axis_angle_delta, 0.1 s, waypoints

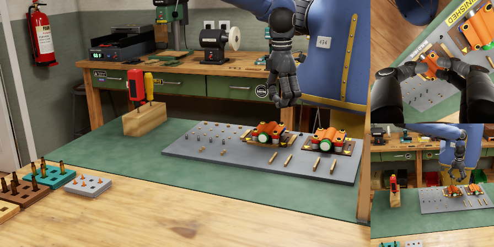R 516 30 118, 0 0 -100, 39 92 0, 15, tips 0 -20 159, 15 18 160, -15 18 161. Camera 1516 794 515, -59 -74 -34, -77 64 -6

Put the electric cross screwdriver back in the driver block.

position: -0.8 0.7 -1.0; rotation: 0.01 0.01 1.00 12.6; gripper: 1.9; thumb: 0.0 -0.2 0.0; index: 0.0 0.3 0.0; middle: 0.0 0.2 0.0
